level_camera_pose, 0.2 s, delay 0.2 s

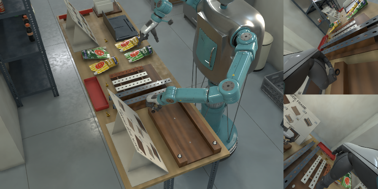R 0 1010 1440, 0 100 0, -93 0 -37, 72, tips 15 -12 123, 16 105 124, 6 44 74. L 19 1264 1167, -7 100 5, 84 9 -54, 0, tips 18 -36 105, 19 -54 108, 6 -45 65. Base. Camera 2178, -2 70 71, 100 3 0
R500752610500600500407500463072t500500500i500500500m500500500 L505816542493600505584509446000t500500500i500500500m500500500 B500500500

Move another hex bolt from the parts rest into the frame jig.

L505819541492600504588508453001t501497499i501503498
